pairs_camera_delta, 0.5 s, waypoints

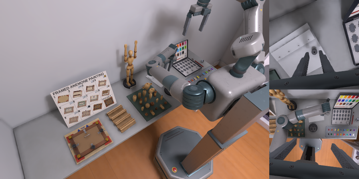R 379 -380 1045, -5 65 76, 89 -32 33, 128. L 315 -187 1586, -5 64 76, 93 -25 28, 36. Base. Camera 1132, 5 -65 -76

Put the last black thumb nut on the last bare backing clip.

R: position x=+0 y=+0 z=+0 rotation rx=+0.0 ry=+0.1 rz=+0.0 | L: position x=-1 y=+21 z=+24 | base forward=+0 left=+0 turn_left=+0.0
